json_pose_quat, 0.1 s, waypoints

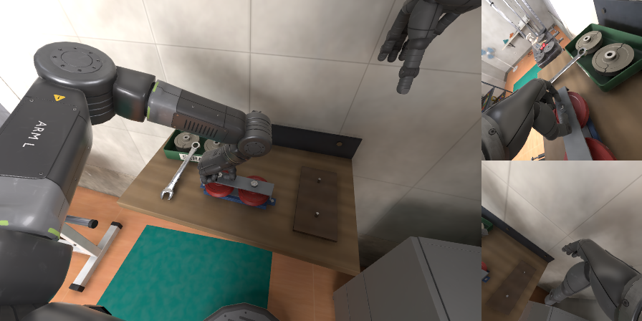R 472 -160 1264, 0 0 -100, 100 0 0, 96, tips 15 -12 123, 21 106 124, 4 106 125, -13 107 122, -28 104 102. L 426 159 941, 1 0 -100, -1 -100 0, 16, tips 18 -25 106, 17 -68 107, 7 -44 74, -10 -40 66, -22 -39 60. Base. Head 14 46. Camera 81 -3 1415, 66 18 -73, 24 -97 -2
{"right": {"position": [0.472, -0.160, 1.264], "rotation": [0.001, 0.707, 0.707, 0.001], "gripper": 0.096, "thumb": [0.015, -0.012, 0.123], "index": [0.021, 0.106, 0.124], "middle": [0.004, 0.106, 0.125], "ring": [-0.013, 0.107, 0.122], "little": [-0.028, 0.104, 0.102]}, "left": {"position": [0.426, 0.159, 0.941], "rotation": [0.000, -1.000, 0.003, -0.003], "gripper": 0.016, "thumb": [0.018, -0.025, 0.106], "index": [0.017, -0.068, 0.107], "middle": [0.007, -0.044, 0.074], "ring": [-0.010, -0.040, 0.066], "little": [-0.022, -0.039, 0.060]}, "base": [0.000, 0.000, 0.000], "head": [0.244, 0.802]}

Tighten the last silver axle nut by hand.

{"right": {"rotation": [-0.001, 0.707, 0.707, -0.001]}, "left": {"position": [0.425, 0.159, 0.942], "rotation": [0.000, -1.000, 0.004, -0.002], "thumb": [0.018, -0.025, 0.107], "index": [0.017, -0.067, 0.108], "ring": [-0.010, -0.039, 0.065], "little": [-0.021, -0.039, 0.059]}, "base": [0.000, 0.000, 0.001]}
